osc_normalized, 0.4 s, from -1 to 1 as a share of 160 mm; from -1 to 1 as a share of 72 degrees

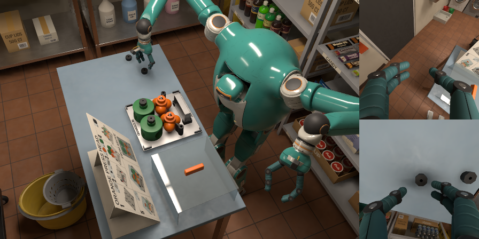R 271 -472 69, 0 -1 -100, 11 -99 1, 49, tips 0 -34 145, 12 33 146, -12 32 146. L 424 503 380, 65 20 -74, 31 -95 1, 39, tips 0 29 146, 12 -27 147, -12 -27 147. Base. Camera 984 696 1376, -39 -47 -79, -80 60 3

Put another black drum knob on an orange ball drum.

[-0.002, -0.003, -0.014, 0.009, 0.004, 0.006, 0.21, 0.000, 0.000, 0.000, 0.000, 0.000, 0.000, 0.000, 0.000, 0.000, 0.000, 0.000, 0.000, 0.000, 0.000, 0.000, 0.37, 0.000, 0.000, 0.000, 0.000, 0.000, 0.000, 0.000, 0.000, 0.000, 0.000, 0.000, 0.000]
